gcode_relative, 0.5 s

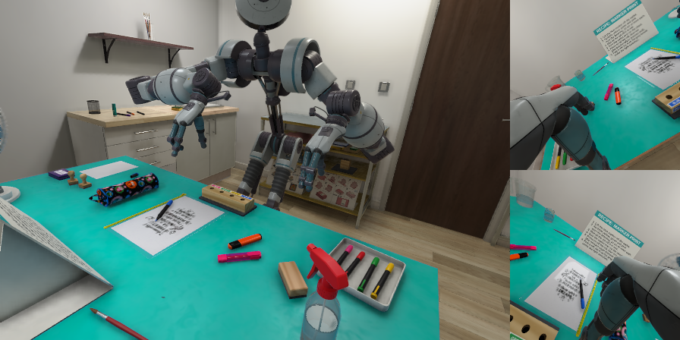R 601 26 211, 0 0 -100, 100 0 0, 100, tips 21 -14 152, 25 129 153, 7 85 143. L 489 463 181, 0 0 -100, -100 0 0, 119, tips 21 14 152, 30 -130 154, 6 -130 154. Base. Camera 1218 706 466, -79 -50 -34, -55 83 6

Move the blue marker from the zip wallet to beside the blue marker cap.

T1 G91 G1 X0.0 Y0.0 Z0.0 A0.0 B0.0 C0.0 S85.2
T1 M100 (middle) 2.1 -6.4 -25.7
